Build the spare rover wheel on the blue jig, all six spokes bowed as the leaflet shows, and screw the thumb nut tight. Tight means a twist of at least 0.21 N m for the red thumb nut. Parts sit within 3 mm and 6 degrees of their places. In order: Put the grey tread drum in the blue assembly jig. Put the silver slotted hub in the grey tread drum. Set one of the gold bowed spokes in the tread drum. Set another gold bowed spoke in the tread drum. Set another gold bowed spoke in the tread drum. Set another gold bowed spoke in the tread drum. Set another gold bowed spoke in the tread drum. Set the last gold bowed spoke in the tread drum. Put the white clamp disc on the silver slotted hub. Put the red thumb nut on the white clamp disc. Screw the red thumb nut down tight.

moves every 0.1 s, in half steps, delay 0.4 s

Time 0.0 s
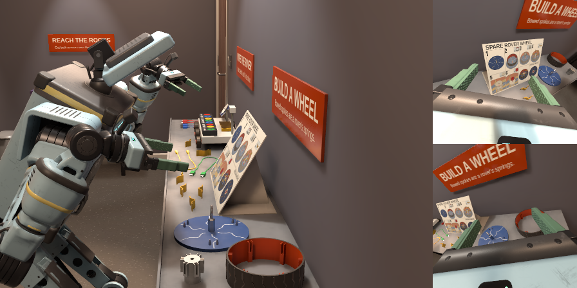C515 R480578513588526539537512408110e388625479 L479570712580542457452500412110e405617750

hold
R500494500 L500494500
R498480500e508488502 L498482500e498482502
R498464500500500498500e509476506 L498464500500500498500e496468499
R498452500e509464504 L498452500e496454501
R498444500e513454497 L498444500e497444505
R498446500e509452496 L498444502e497444505
R500456500e504458501 L500454502e494454499
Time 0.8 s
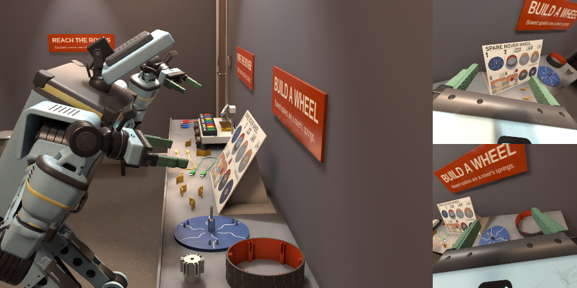C515 R480573513588526539537512408110e389622479 L478566712580541457452500412110e404613751

R500456500e501460504 L500458500500500498500e492458498
R500454500500500498500e501458504 L500456500e492456498
R500460500e497460503 L500458500e492456498
R500468498500500502500e497464505 L500466498500500502500e490460498
